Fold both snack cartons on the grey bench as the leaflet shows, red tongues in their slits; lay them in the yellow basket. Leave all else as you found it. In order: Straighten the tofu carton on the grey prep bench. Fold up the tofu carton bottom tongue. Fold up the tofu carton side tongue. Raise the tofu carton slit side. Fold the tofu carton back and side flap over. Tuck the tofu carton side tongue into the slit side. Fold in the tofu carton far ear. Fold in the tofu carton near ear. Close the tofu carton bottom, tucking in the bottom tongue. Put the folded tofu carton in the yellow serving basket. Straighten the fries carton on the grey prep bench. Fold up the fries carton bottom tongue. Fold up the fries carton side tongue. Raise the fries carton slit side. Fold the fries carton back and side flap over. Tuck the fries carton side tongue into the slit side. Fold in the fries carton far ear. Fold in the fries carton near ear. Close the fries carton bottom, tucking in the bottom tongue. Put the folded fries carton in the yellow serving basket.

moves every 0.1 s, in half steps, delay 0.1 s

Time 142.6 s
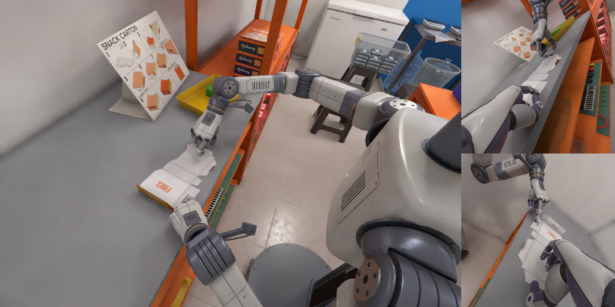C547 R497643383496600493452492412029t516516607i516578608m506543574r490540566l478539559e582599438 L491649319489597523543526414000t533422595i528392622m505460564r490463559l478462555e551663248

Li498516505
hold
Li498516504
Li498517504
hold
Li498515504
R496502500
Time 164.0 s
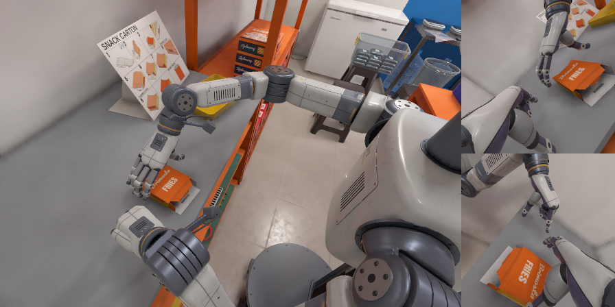C547 R469632342500600500454500411096t515468610i521624612m504625613r487626609l471621588e547587408 L465631303480596517574526438061t515507624i515405627m506457574r490460565l479461559e531657251

R501538502t500501501i500497503m500496503r500497502l500498502 Lt499496500i499498499
R500526500i500496503m500495504 Lt500494500i500506500m500500499
Rt500504502i500497502m500497502 Lt500496500i500505500m500500501
Rt500503502 Lt500495500m500500499
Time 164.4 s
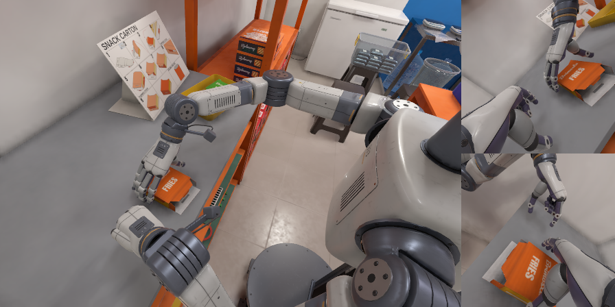C547 R470638343500600500453500412096t515471613i521620615m504621616r487621613l471617592e548591409 L465631303480596517574526438047t515496624i515410625m506457574r490460566l479461559e531657251

Rt500502501i500498502m500499501 Lt500499500m500500501
Rt500499500i500499500
Rt500499500i500498501m500499501
Rt500501501i500501500m500500499
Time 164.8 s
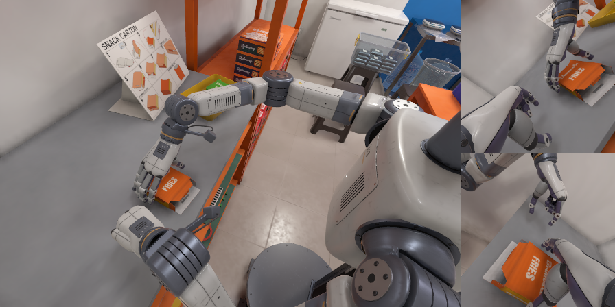C547 R470639343500600500453500412096t515473615i521618616m504620617r487620613l471617593e548591409 L465631303480596517574526438041t515492624i515415625m506457574r490460566l479461559e531657251

R502500499t500502501i500501500m500500499
hold
hold
hold
R499500503t500508505i500488508m500489508r500488507l501489509 L506490513501494502500t500489500i500512500
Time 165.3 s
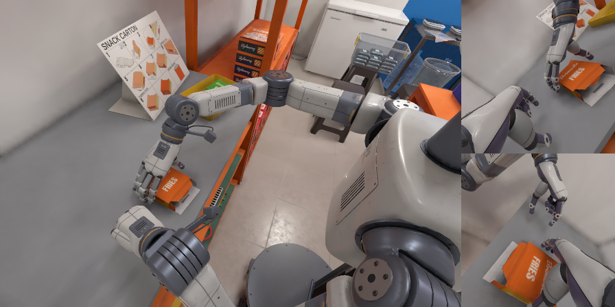C547 R470639343500600500453500412096t515475616i521619616m504620617r487620613l471617593e548591409 L465631303480596517574526438041t515492624i515415625m506457575r490460566l479461559e531657251

Rt500512507i500487508 L512478526502488506500
Ri500484508m500488507r500488507l500489508 L520460544501480513500t500490500i500512500
Ri500484504m500487503r500489503l500488507 L527448558503474519500t500491500i500512500
Rt500506502i500491502m500488501r500490501l500491505 L531440568504470521500t500491500i500505500e476490555
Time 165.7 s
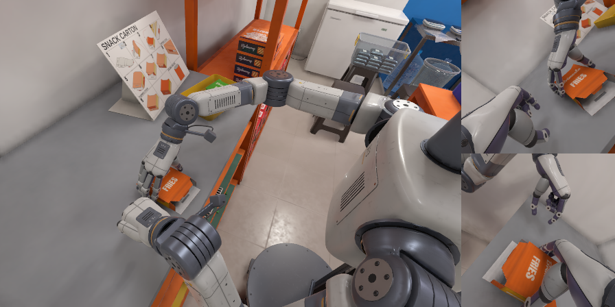C547 R470639343500600500453500412096t515484622i521607624m504609624r488609620l472605602e548591409 L467627308474595516578530444025t515482625i515426625m506457575r490460566l479461559e529657256

Rt500503501i500502499m500487500r500487500l500496502 L532442570504470521500t500491500i500505500e464480551
Rt500509503i500499501m500502500r500496500 L533448567504468521500t500499499i500504499m500500499e472482565
Rt500517504i500493502m500502500 L535456563504468521500t500494498i501512498m500500498r500500499l500500499e491490579
R500500500t499526506i499487503m500500501r500498501 L540466555504468521500t500497499i500503499m500500499r499500500l501500500
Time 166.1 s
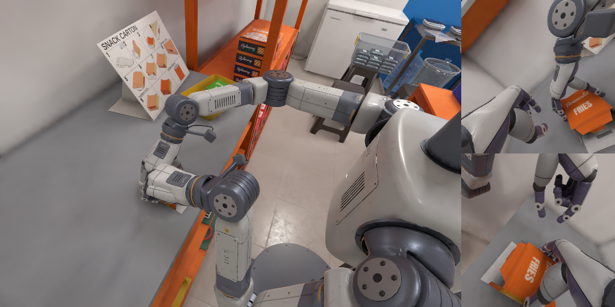C547 R470639343500600500453500412096t516483621i521604625m504599625r487598621l472596606e548591409 L473615322457590511582544463013t515473624i516434625m506457574r490460566l479461559e524654268

R500500500i499487503m500497501 L541480547505470523500t501490498i501507498m500500498r500500499l500500499
R507494503m500496501 L545496538507482526500t500501501i499495501m500500501r500500501l500500501
R516488511500498500500i500486503 L550508530509494530500t499500500i500501500
R535488525500496500500t499521504r501495501 L556524521510502531500t499505502i499495502
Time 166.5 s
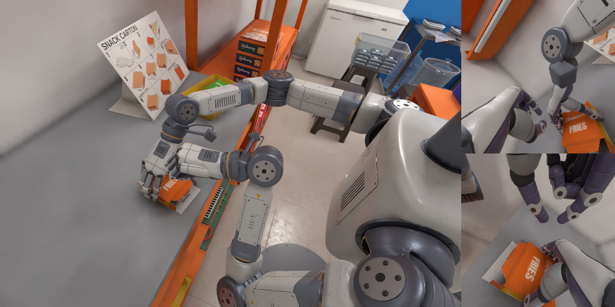C547 R470638343500600500453500412096t515487623i521603625m504601626r487601621l472596607e548591409 L480610331443582504580557480003t516467623i516441624m506456573r490460565l479461559e526654279

R551494536499494498500e536496550 L559536515511506533500i499497501e542530420
R560498543499492498500e544498555 L562550508512508535500t500502501e542526398
R562500542500492500500e547500553 L564562504512510535500e542518391
R561500540500492500500e548504550 L565568502512510535500e539510397
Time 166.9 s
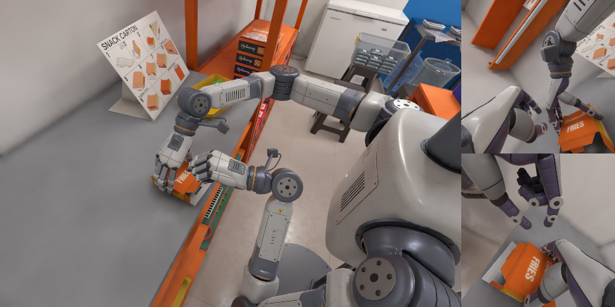C547 R480636350500600500456500410096t515487623i521603625m504601626r487600622l472596606e555590419 L493616336423563512561578485010t515472625i515436625m506457574r490460566l478461560e535660264

R562500542500492500500e550502546 L566570499511510536500e532500409
R562500542499492498500 L566570499511510536500e527496426
R559502541499492498500 L561566499511508533500e518494446
R544510532 L549554500509506525500
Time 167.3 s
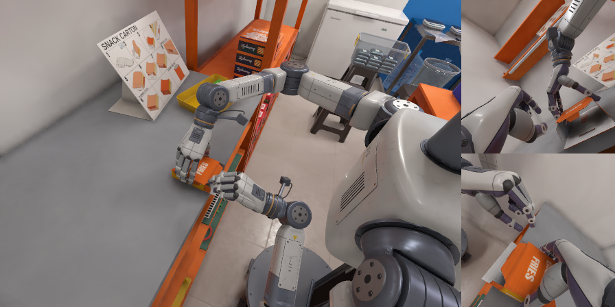C547 R493636358499600500462500408096t515487623i521603625m504601626r488600622l472596606e566591429 L507629336411540523539591489010t515472625i515436625m506456574r490460566l478461560e542661245

R526516519502496499500 L532536499506504517500
R509514506 L514518500504502510500
R501506502
R500504500499500498500
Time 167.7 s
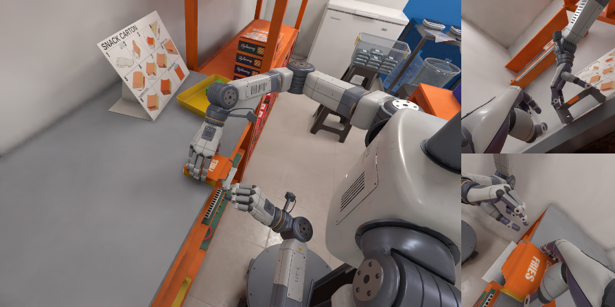C547 R499639363500600500464500407096t515487622i521603625m504601626r488601622l472596606e572592433 L515637336408526528525597492010t515472625i515436625m506456574r490460566l478461560e544660240

hold
hold
hold
L498500508
L496500517
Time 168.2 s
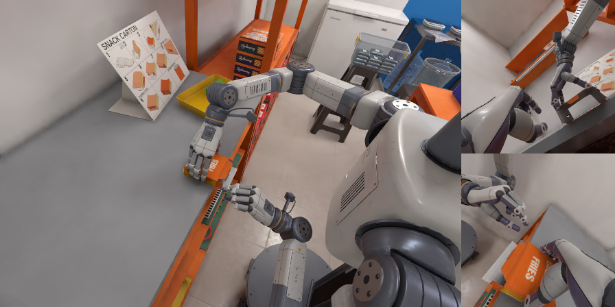C547 R499639363500600500465500407096t514487622i521603625m504601626r488600622l472596606e571592433 L514637336408526528525597492010t515472625i515436625m506456574r490460566l478461560e544660241

L486500518
L476502515500502500500
L468502517
L471500521
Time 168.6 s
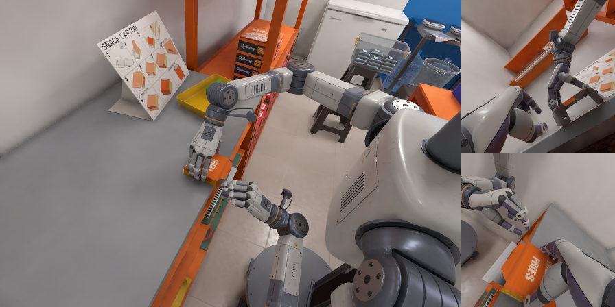C547 R499639363500600500465500406096t514487622i521602625m504601626r488600622l472596606e571592433 L512637340408526528525597492010t515472625i515436625m506456574r490460566l478461560e543660243

L484498527
L499500532
L505500535
L502500534
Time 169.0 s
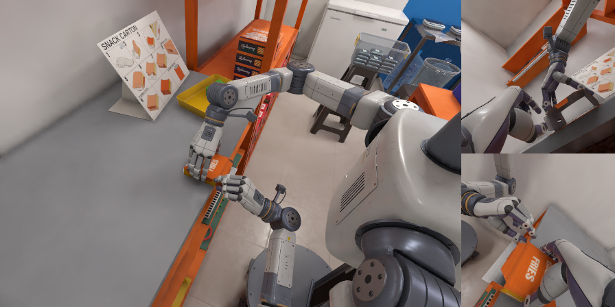C547 R499639363500600500465501406096t514486622i521602625m504601626r488600622l472596606e571592433 L508637345408526529525597492010t515472625i515436625m506456574r490460566l478461560e542661248

L495500529
L486500523500502500500t502499500
L476500515e481496512
Rt501521505 L473502510500500500500t502499500e481494507
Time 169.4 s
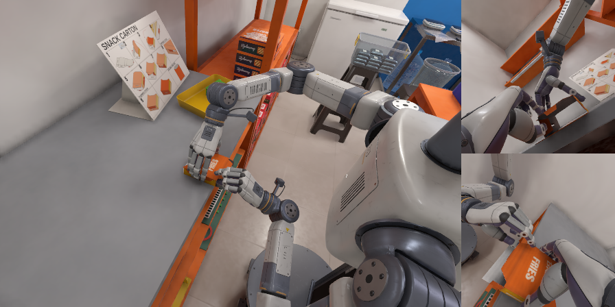C547 R499639363500600500464500407096t514486622i521602625m504601626r487600622l472596606e571592433 L508637351408526529525597492011t513472625i515436625m506456574r490460566l478461560e542662254

L483502503
L499500498t500500499
L520500490t499500500
L537500484
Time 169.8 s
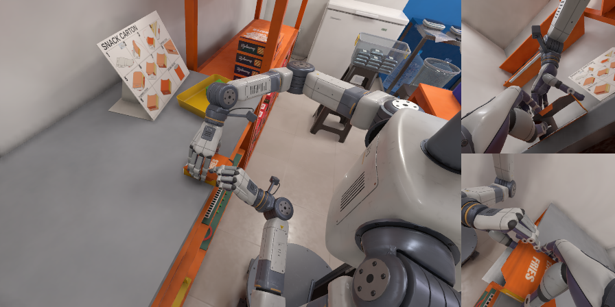C547 R499638363500600500464501407096t514485622i521602625m504601626r487600622l472596606e571592433 L504637352408526529525597492010t516471624i515436625m506456574r490460566l478461560e540661255

L549500476
L549500476
R500504500 L542500502500510500500
L531500535500522500500
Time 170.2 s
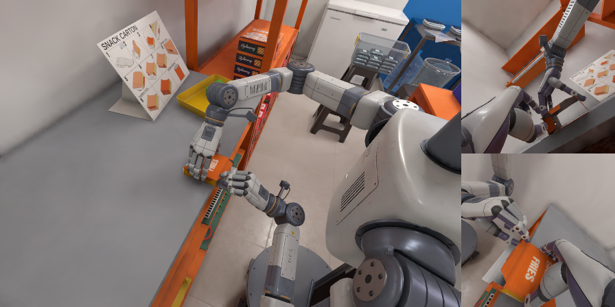C547 R499638363501600501465501406096t514485622i521602625m504601626r488600622l472596606e571592433 L513637348408526529525597492010t515471625i515436625m506456574r490460566l478461560e544662251

L527500558500530500500e477496517
L530500566500534500500e471494521
L531500568500536500500
Rt502522505i499488503m500497500 L529500569500536500500
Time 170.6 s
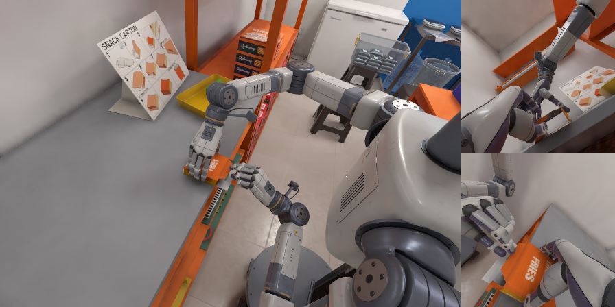C547 R499638363501600501465501406096t514485622i521602625m504601626r488600622l472596606e571592433 L520637358415526546523597488010t515471625i515436625m506456574r490460566l478461560e541662254

L514500564500530500500
L499502555501520497500
Rt502521505i499485503 L478500533501510497500
L467500511500504500500
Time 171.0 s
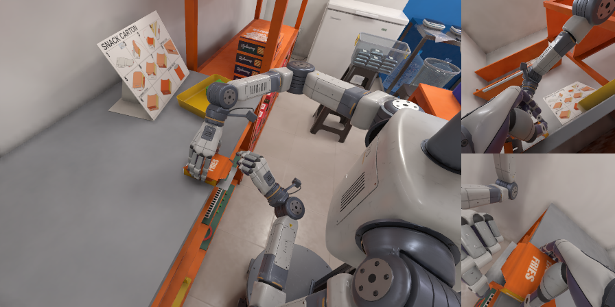C547 R499638363501600501465501406096t515486622i521604625m504601626r488600622l472596606e571592433 L524637372426526562520597483010t515471625i515436625m506456574r490460566l478461560e537660260

L470500490
L478500476
Ri499488503 L482500471
L479500473e480488472
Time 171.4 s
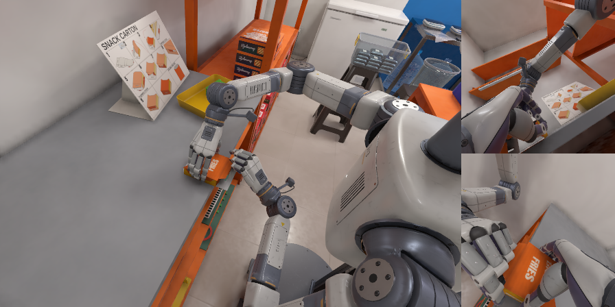C547 R499638363501600500465501406096t515485622i521602625m504600626r488600622l472596606e571592433 L519637372427526564520597483010t515471625i515436625m506456574r490460566l478461560e533659257

L475500483
Rt501521505i500485503 L471502492
L474502504
L477500512
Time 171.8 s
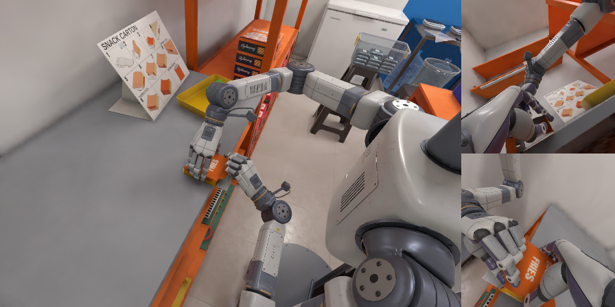C547 R499638363501600500465501406096t515486622i521603625m504601626r487600622l472596606e571592433 L514637368427526564520597483010t515471625i515436625m506456574r490460566l478461560e530657253

hold
L501500502
L521500492
Rt500521505i500488503 L536500487
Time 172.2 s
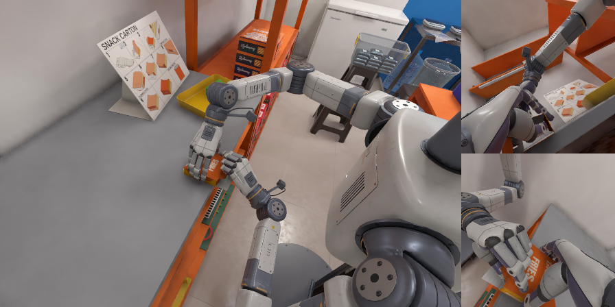C547 R499638363501600500465501406096t515485622i521602625m504600626r488600622l472596606e571592433 L511637369427526563520597483010t515471625i515436625m506456574r490460566l478461560e529656254

L550500485
L554502488501500502500
L544504487506500506500
L525508487510500512500
